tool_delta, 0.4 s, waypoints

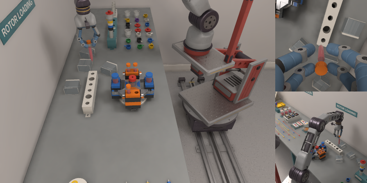R -234 526 918, 1 100 0, -94 1 -35, 16, tips 18 -16 147, 18 16 146, -18 17 147, -18 -17 147. Base. Camera 785, 0 68 73, 100 0 0

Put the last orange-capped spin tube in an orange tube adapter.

R579452466500500467501t500500500i500500500m500497498r500504498 B500500500
